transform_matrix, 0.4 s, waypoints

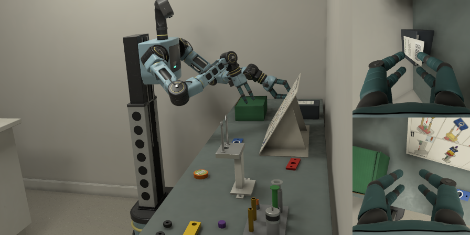R 538 -188 155, 39 9 -91, 23 -97 0, 30, tips 19 -23 131, 19 23 131, -19 23 131, -19 -23 131. L 711 30 127, 84 -6 -53, -53 4 -85, 23, tips 18 19 131, 19 -20 132, -19 -19 132, -19 19 131. Base. Camera 779 -2093 610, -30 92 -27, 95 29 -8
right matrix: 0.890 0.233 0.393 0.538 0.214 -0.973 0.092 -0.188 0.404 0.002 -0.915 0.155; gripper: 0.030; thumb: 0.019 -0.023 0.131; index: 0.019 0.023 0.131; middle: -0.019 0.023 0.131; ring: -0.019 -0.023 0.131
left matrix: -0.073 -0.532 0.843 0.711 -0.997 0.043 -0.059 0.030 -0.005 -0.845 -0.534 0.127; gripper: 0.023; thumb: 0.018 0.019 0.131; index: 0.019 -0.020 0.132; middle: -0.019 -0.019 0.132; ring: -0.019 0.019 0.131
base: 0.000 0.000 0.000

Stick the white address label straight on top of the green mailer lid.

right matrix: 0.890 0.232 0.392 0.538 0.213 -0.973 0.092 -0.188 0.403 0.002 -0.915 0.154; thumb: 0.019 -0.023 0.132; index: 0.019 0.023 0.132; middle: -0.019 0.023 0.132
left matrix: -0.082 -0.526 0.847 0.719 -0.997 0.046 -0.067 0.031 -0.004 -0.849 -0.528 0.083; gripper: 0.019; thumb: 0.018 0.018 0.130; index: 0.019 -0.017 0.131; middle: -0.019 -0.017 0.131; ring: -0.019 0.017 0.130
